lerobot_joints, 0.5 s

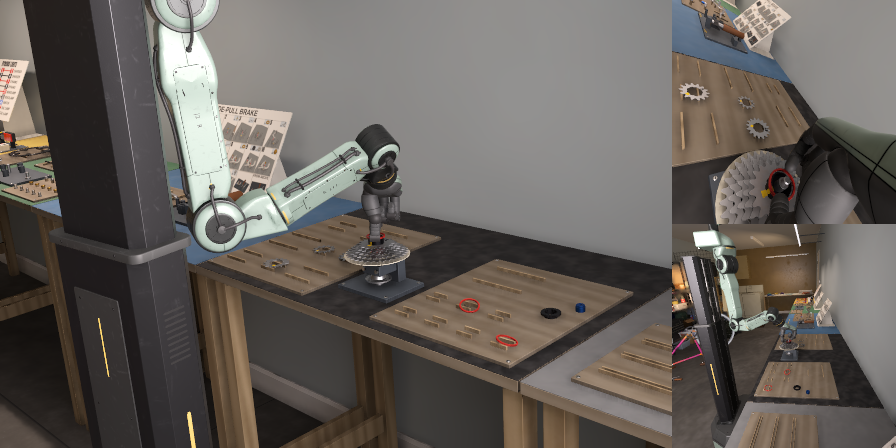R joints 30 -4 117 35 -94 -56, 465 -81 110, 1 3 -100, 83 56 2, 19, tips 23 30 129, 23 82 130, 8 54 78, -13 50 69. Torso joints 791. Base. Camera -893 -1220 691, 70 65 -29, 66 -75 -8
{"j1.pos": 30.5, "j2.pos": -3.8, "j3.pos": 116.7, "j4.pos": 34.5, "j5.pos": -94.2, "j6.pos": -55.7, "grip.pos": 17, "thumb_x.pos": 22.7, "thumb_y.pos": 29.5, "thumb_z.pos": 128.7, "index_x.pos": 23.2, "index_y.pos": 82.2, "index_z.pos": 130.1, "middle_x.pos": 8.3, "middle_y.pos": 53.8, "middle_z.pos": 78.1, "ring_x.pos": -13.5, "ring_y.pos": 50.4, "ring_z.pos": 69.1, "t1.pos": 791.2, "forward.pos": 0.0, "left.pos": 0.0, "turn_left.pos": 0.0}

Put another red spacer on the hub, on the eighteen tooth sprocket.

{"j1.pos": 30.5, "j2.pos": -4.0, "j3.pos": 116.2, "j4.pos": 34.5, "j5.pos": -93.7, "j6.pos": -56.0, "grip.pos": 13, "thumb_x.pos": 21.7, "thumb_y.pos": 31.6, "thumb_z.pos": 127.7, "index_x.pos": 23.8, "index_y.pos": 78.5, "index_z.pos": 128.9, "middle_x.pos": 8.3, "middle_y.pos": 53.9, "middle_z.pos": 78.1, "ring_x.pos": -13.5, "ring_y.pos": 50.5, "ring_z.pos": 69.0, "t1.pos": 791.1, "forward.pos": 0.0, "left.pos": 0.0, "turn_left.pos": 0.0}
